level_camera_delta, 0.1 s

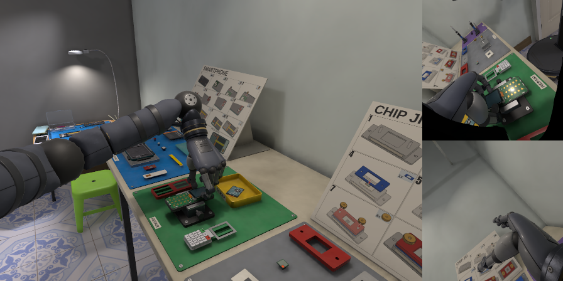R 229 122 -6, 25 -9 96, 87 -41 -27, 96, tips 15 -12 123, 21 106 124, 4 106 125, -13 107 122, -28 104 102. L -23 367 552, -3 100 -4, -52 2 85, 19, tips 17 -22 107, 17 -66 109, 6 -45 62, -10 -42 56, -22 -42 51. Camera 406, 0 38 93, 100 -1 0

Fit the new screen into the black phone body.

R500500500 L499502501500500501485t499496498i501508497m500501501r499500501l500500500
